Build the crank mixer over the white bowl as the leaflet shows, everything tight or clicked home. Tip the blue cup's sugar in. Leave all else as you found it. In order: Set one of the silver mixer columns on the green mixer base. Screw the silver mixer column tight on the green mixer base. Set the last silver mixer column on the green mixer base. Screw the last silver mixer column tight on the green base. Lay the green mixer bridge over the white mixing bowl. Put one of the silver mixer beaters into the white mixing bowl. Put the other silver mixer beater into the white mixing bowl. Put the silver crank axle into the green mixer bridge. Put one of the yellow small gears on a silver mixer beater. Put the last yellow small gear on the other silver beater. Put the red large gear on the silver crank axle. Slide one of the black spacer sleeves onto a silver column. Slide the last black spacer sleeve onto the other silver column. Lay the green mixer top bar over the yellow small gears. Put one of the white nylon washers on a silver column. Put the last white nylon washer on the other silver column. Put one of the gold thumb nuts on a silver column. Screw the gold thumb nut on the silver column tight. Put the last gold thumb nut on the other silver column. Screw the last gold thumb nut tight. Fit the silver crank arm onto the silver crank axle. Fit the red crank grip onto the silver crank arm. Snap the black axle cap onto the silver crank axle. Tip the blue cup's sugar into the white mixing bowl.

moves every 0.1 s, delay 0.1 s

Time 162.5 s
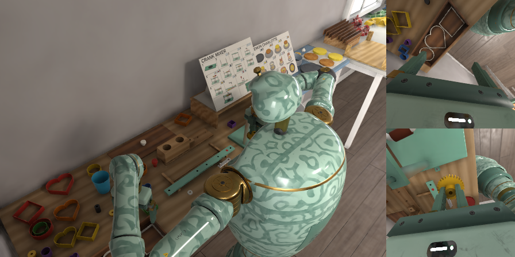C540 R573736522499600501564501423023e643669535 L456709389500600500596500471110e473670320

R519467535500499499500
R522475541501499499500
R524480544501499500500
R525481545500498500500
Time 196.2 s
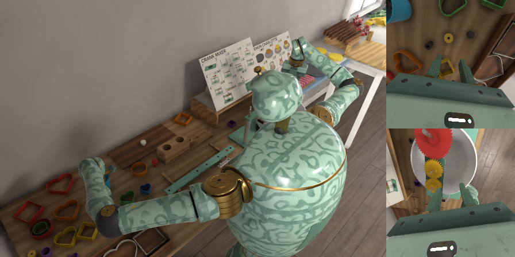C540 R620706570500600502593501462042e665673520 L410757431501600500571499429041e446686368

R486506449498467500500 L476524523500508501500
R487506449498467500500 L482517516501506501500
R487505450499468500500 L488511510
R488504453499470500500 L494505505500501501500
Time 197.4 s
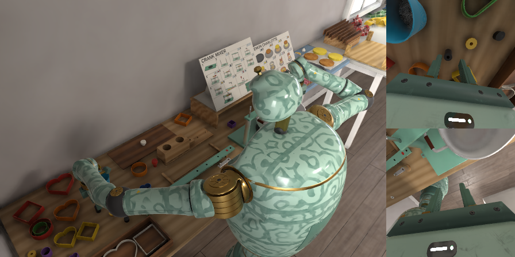C540 R610710531500600500588500547042e674680510 L399767441500600500562500421041e447693390

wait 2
L498508503
L496516505
L498520503
L500520501
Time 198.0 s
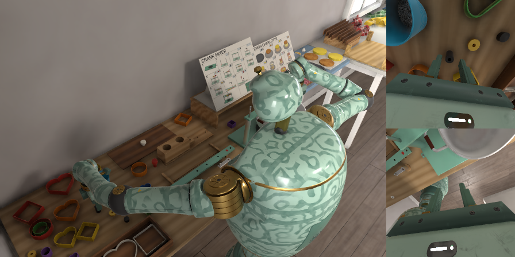C540 R610710531500600500588500547042e674680510 L398771442500600500562500422041e448695393

L500517499
L500512500
L500506500
hold
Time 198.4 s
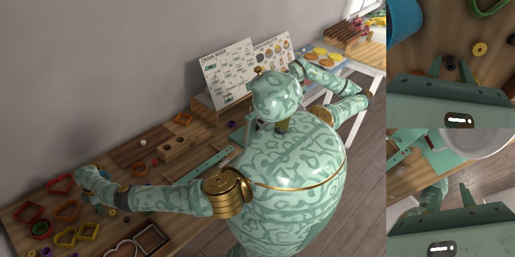C540 R609710531500600500588500547042e674680510 L398778442500600500562500422041e450699398

hold
L500499499500500500460
hold
L500500500
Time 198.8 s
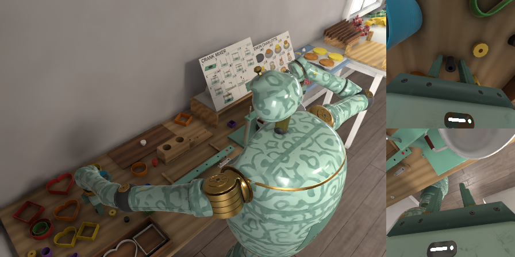C540 R609710531500600500588500547042e674680510 L398779442500600500562500421023e450699398

hold
hold
hold
L501491500
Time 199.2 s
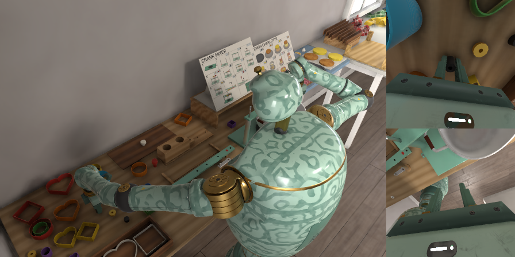C540 R609710531500600500588500547042e674680510 L398779442500600500562500422020e450699398

L504481501
L514473503
L526470505500499500500
L534467506
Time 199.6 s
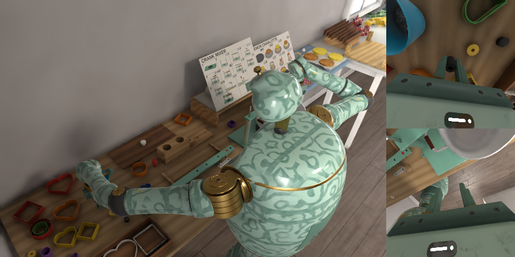C540 R609710531500600500588500547042e674680510 L402770443499600500562500422020e448695392

L539467508500499499500
L540468509500498499500
L541467509
L541467508500499499500
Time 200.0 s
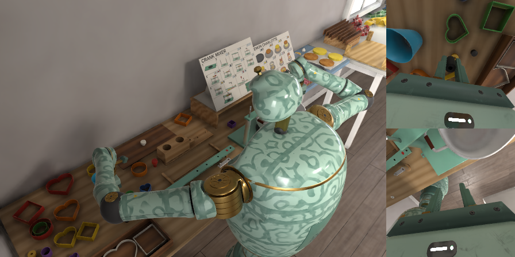C540 R609710531500600500588500547042e674680510 L419755447499600500564501423020e445688381

L541468508
L540468509500499499500
L540467509499498499500
L541467509
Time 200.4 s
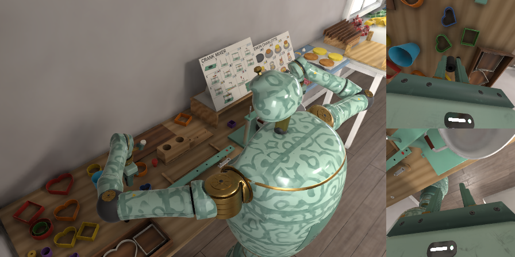C540 R609710531500600500588500547042e674680510 L437741451499600500565501424020e444682378

L541467509500499499500
L541467509
L541467509500499499500
L541467510
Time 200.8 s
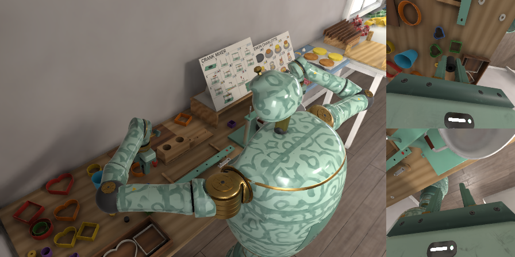C540 R609710531500600500588500547042e674680510 L452729454499600500566501425020e444676382

L540468510500499499500e502490524
L537470508500498499500
L533474507
L524480505
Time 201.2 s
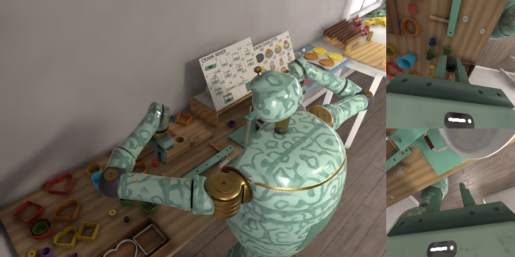C540 R610710531500600500588500547042e674680510 L470715458499600500568501426020e444671391

L515487503
L507494502
hold
L501500500
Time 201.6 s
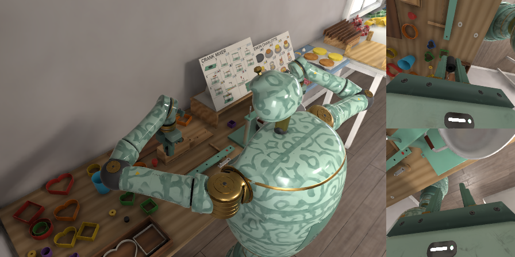C540 R609710531500600500588500547042e674680510 L477709460500600500568500427020e445668396

hold
hold
B500497500
B500493500
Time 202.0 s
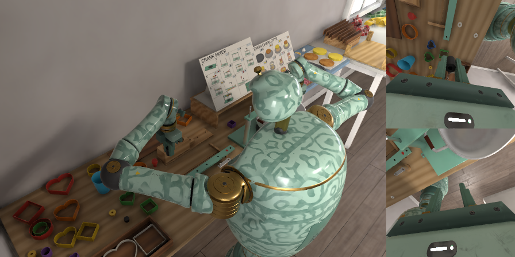C540 R610710531500600500588500547042e674680510 L477709460500600500568500426020e445668396

R501500501 B500488500
B500482500
B501478500
B501473501
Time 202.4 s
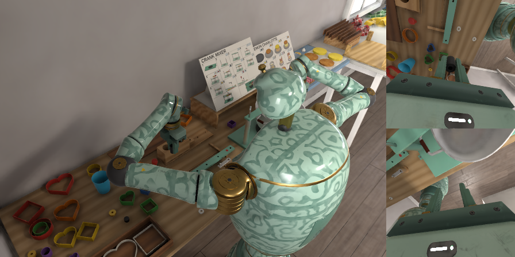C540 R614709536500600500588500547042e677680513 L482709464500600500568500426020e449668400

B500469501
B500465500
B501460500
B501457501
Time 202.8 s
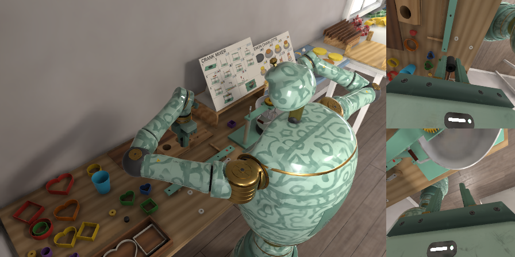C540 R624709546500600500588500547042e687680523 L492709474500600500568500427020e459668409

B501454501
B501452500
L500499499 B501449501
B501447501
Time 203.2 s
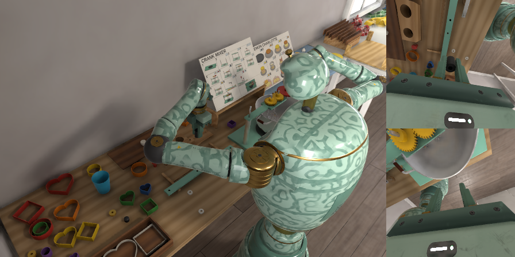C540 R639709560500600500588500547042e701680537 L507709488500600500568500427020e473668423

B501446500
B500446500
B500446501
B501446501
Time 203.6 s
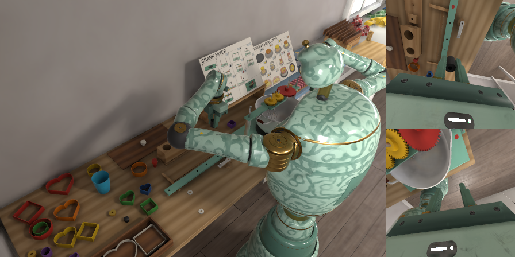C540 R656710577500600500588500547042e718680554 L524709505500600500568500427020e490668439

B501447501
B501448501
B501450500
B501451500
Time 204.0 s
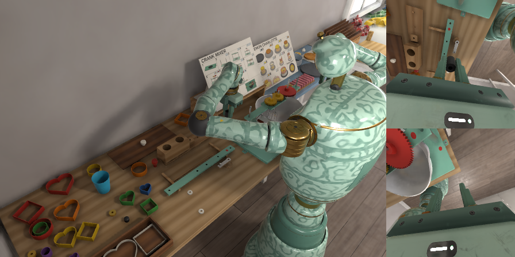C540 R670710592500600500588500548042e735680571 L539709519500600500568500427020e507668455

B501455501
B501459501
B501461501
B500465500
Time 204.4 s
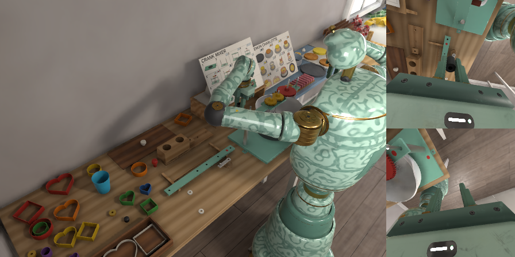C540 R686710607500600500588500548042e749680585 L554709535500600500568500427020e522668469

B500469500
B501474500
B500479500
B500483501
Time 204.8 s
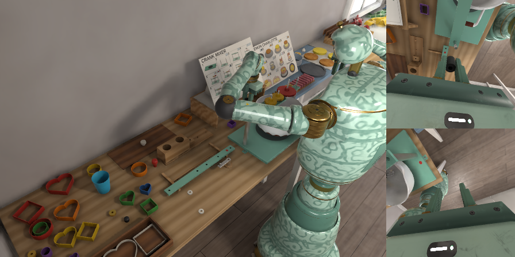C540 R696710617499600500588500548042e759680595 L564709544500600500568500427020e532668479

B500489501
B500494500
hold
hold
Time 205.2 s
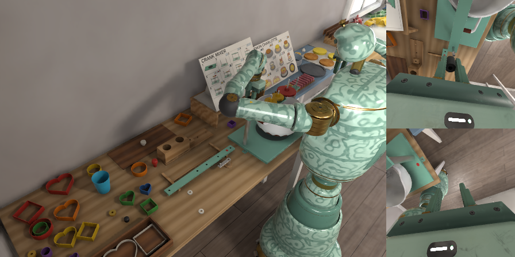C540 R698710620499600500588500548042e763680599 L567709547500600500569500427020e536668483

hold
hold
L500500499500496500500
L500501498500491500500
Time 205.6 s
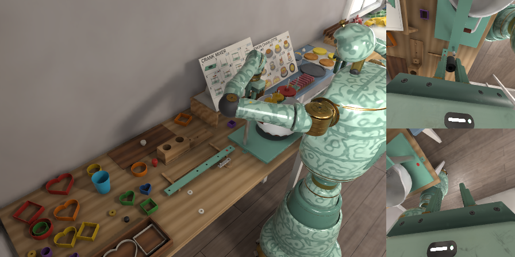C540 R698710619500600500588500548042e763680599 L567709547500600500569500428020e536668483

L500502496500487500500
L500502496500485500500
L500501497500487500500
L499501498500491500500
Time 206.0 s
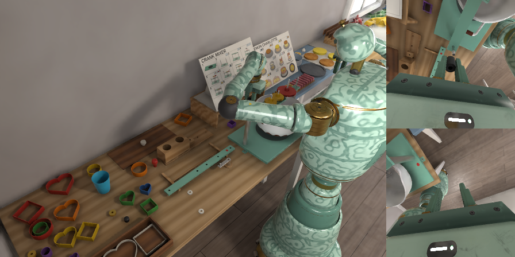C540 R698709619500600500588500548042e763680599 L566710545500600500582500443020e535670482

hold
L500500499500499500500
hold
hold
hold
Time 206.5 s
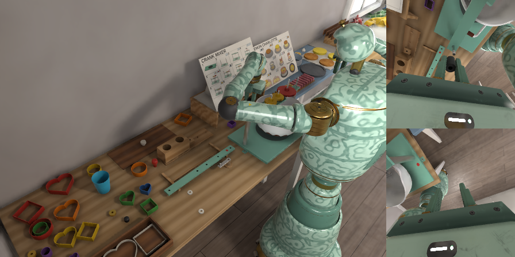C540 R698709619500600500588500548042e763680599 L566710545500600500585500448020e535671481

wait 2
L505500502
L509502504
L508505503
L504506501
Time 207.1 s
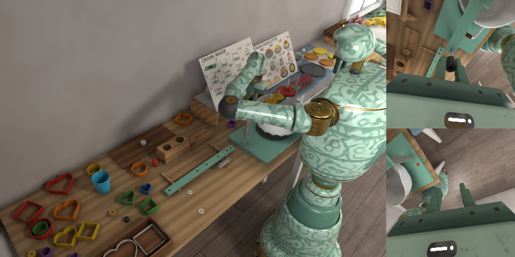C540 R698709619500600500588500548042e763680599 L568710546500600500585500448020e536671483

L501504500
hold
hold
hold
L501501500
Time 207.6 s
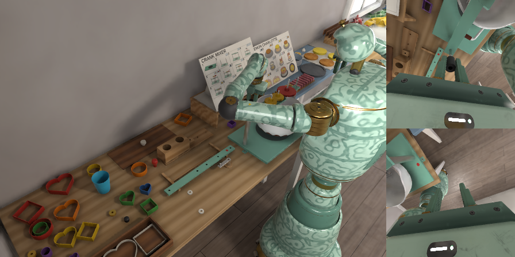C540 R698709619500600500588500548042e763680599 L569712546500600500585500448020e536672484

L501503500
L500504499
L500504499
hold
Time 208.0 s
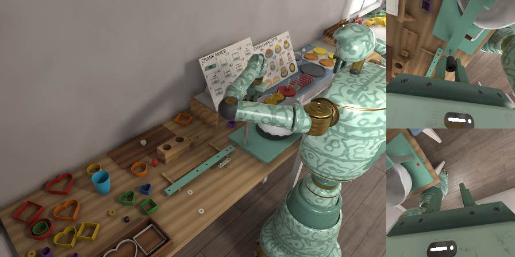C540 R698709619500600500588500548042e763680599 L569714546500600500585500448020e536673484

L500500500
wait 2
L500503500
L500506500
L500507499
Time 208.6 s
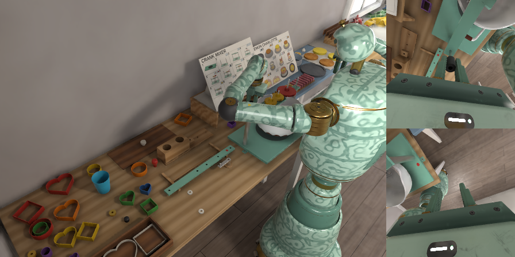C540 R698709619500600500588500548042e763680599 L569715546500600500585500448020e536674483

L501507499
L502506499
L503504499
L502502500
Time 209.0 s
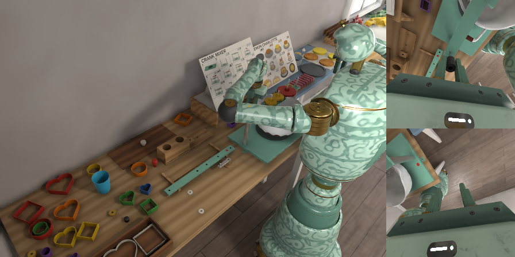C540 R698709619500600500588500548042e763680599 L569718546500600500585500448020e536675483

L501501502
L499501502
L498501500
L498501499
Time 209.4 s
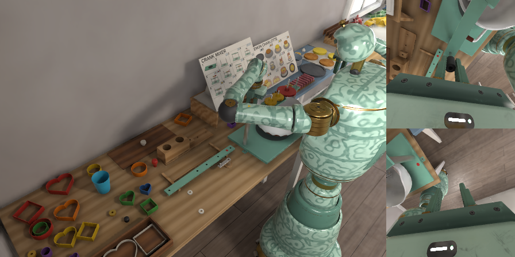C540 R698709619500600500588500548042e763680599 L569718546500600500585500448020e536675484

L499501497
L501500497
L503500498
L503500499
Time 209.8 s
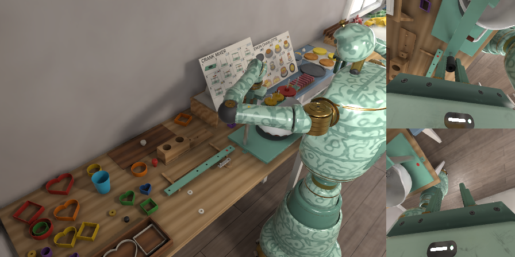C540 R698710619500600500588500548042e763680599 L569719546500600501585500448020e536676483

L503501501
L502502501
L500502499
hold
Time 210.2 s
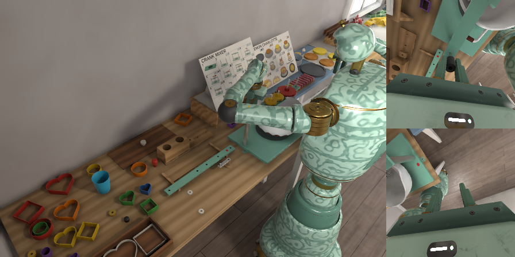C540 R698709619500600500588500548042e762680599 L569720546500600500585500448020e536676483

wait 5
L501499499
hold
hold
L501507499
L501515499
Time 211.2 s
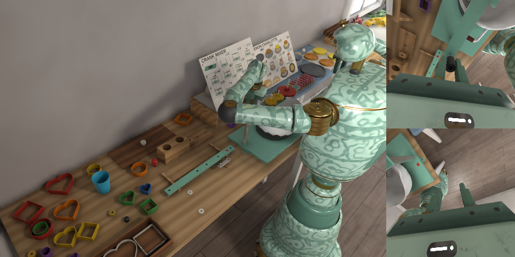C540 R698709619500600500588500548042e763680599 L569720546500600500585500448020e536676483

L501518499
L501517499
L501514499
L501510499
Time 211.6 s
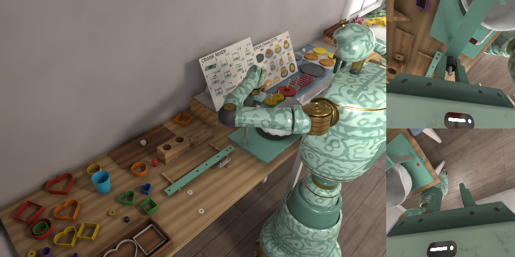C540 R698709619500600500588500548042e763680599 L569727546500600500585500448020e536680482

L501505499
hold
hold
R491499501502496501500
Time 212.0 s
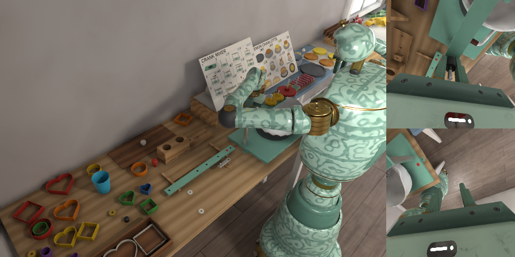C540 R698709619500600500588500548042e763680599 L569729546500600500585500448020e536682482

R479499504505490503496 L501499499500500500520
R466499507507484505500
R455499508509480507497 L501497500
R448498510510477509500 L500491500
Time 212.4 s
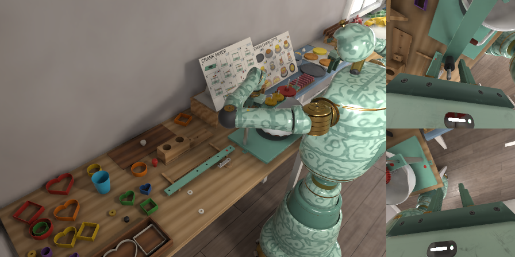C540 R687709622494600507577500563035e759677604 L570729546500600500585500448040e536682482

R444498510509475511497 L500482500
R443498509508475512500 L500470500e499486502
R442497509507474513500 L499461498500498500500e499481501
R442497508506474514500 L496463488500492500500e498481491
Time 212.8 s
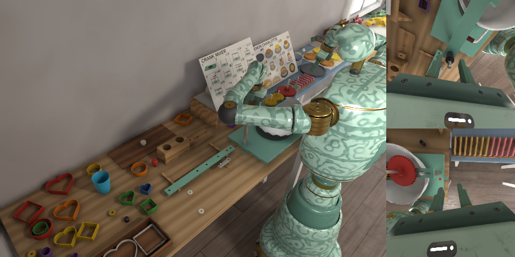C540 R662709626475596514548500588032e748668614 L570719546500600500585500448040e536678483

R442499507505475515500 L491471475500485500500e497486478
R445506506504476515500 L487483463500477500500e496496464
R447515505503476514500e475498513 L485494455499471500500
R451523505501478513500 L484500452499470499500
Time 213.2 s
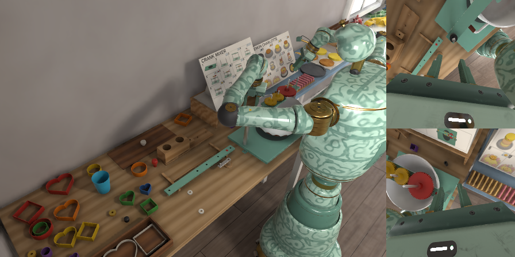C540 R637711629452588505512501599032e736664621 L565708534500600501596501473040e534672473

R454529505500480513500 L483500451499469500500
R462535504500483511500 L483500451499469500500
R470541503500486509500 L484499451499469500500
R477547502500489507500 L484499450499469500500
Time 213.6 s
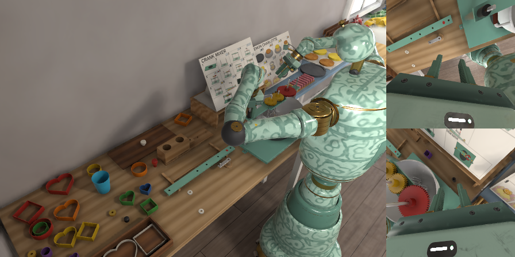C540 R618725630440579489483501598032e723667627 L558708512500600500598500520040e537674449

R483551502500492505500 L483500451499469500500
R487553502499495504500e480526503 L483500451499469500500
R490553501499496504500e481527501 L484499451499470500500
R493550501500496503500 L486499455499472501500
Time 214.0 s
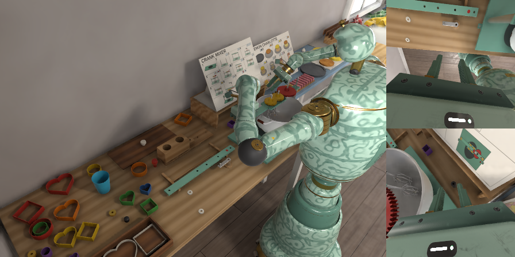C540 R611747631437575480471501596032e713678629 L551708491500600500578500562040e549671424

R495544501 L488500462499476501500
R497533501500499501500 L490500473500482500500
R499522501500499501500 L494500482500489500500
R500510500 L497499491499495500500
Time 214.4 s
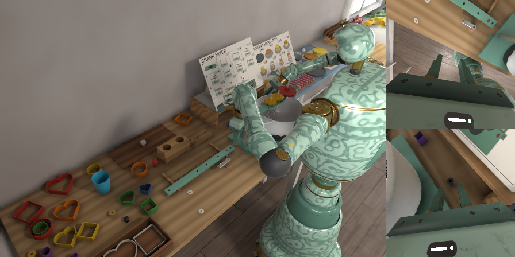C540 R609763631436573478468501595032e706689628 L547708477500600501556499583040e563667408

R500503500
L500500500
hold
hold
hold
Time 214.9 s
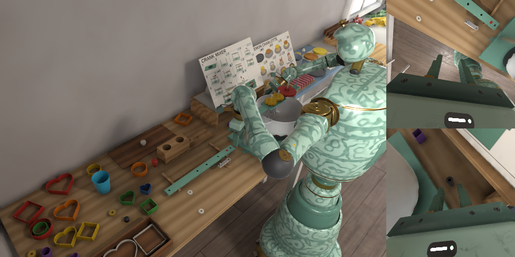C540 R608766631436573478468501595032e705691628 L546708475500600500552500585040e565667407

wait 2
R496506497
R490513495
R486516495
R486516495
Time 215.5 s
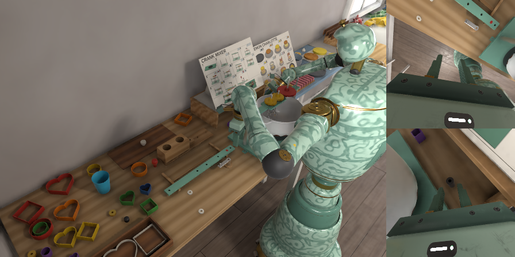C540 R607768630436573478468501595032e703693628 L546708475500600500552500585040e565667407

R488513495501500500500
R491511496
R493508498
R495506498
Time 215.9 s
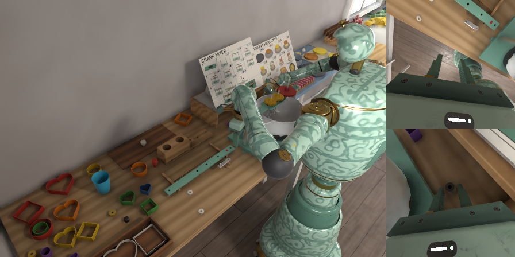C540 R601775628436573478467500595032e696698626 L546708475500600500552500585040e565667407

R497503498
R499501499
hold
R501500500500500500468
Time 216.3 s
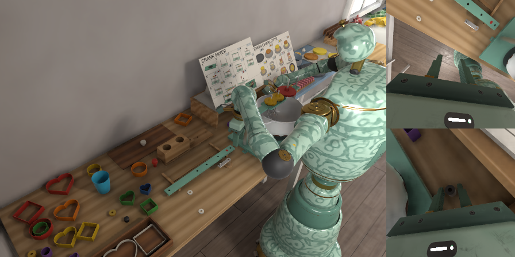C540 R599777627436573478468500595032e695699626 L546708475500600500552500585040e565667407

hold
R500499500
hold
hold
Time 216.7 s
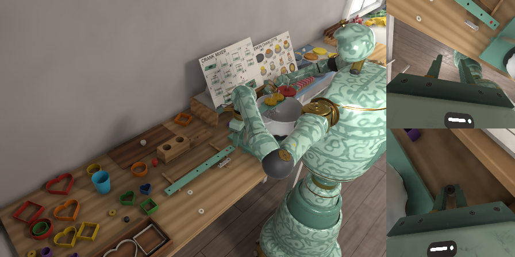C540 R599777627436573478468500595021e695699626 L546708475500600500552500585040e565667407

hold
R503495501
R506491502
R508490502
R509490502
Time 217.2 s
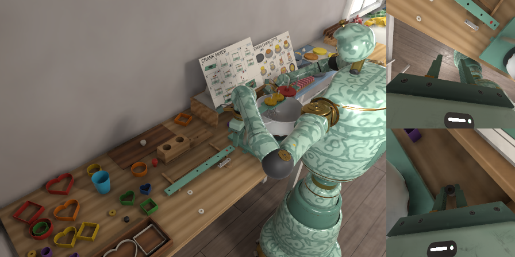C540 R601775628436573478468500595021e696697626 L546708475500600500552500585040e565667407

R511486504
R513483504
R510480503
R505477501
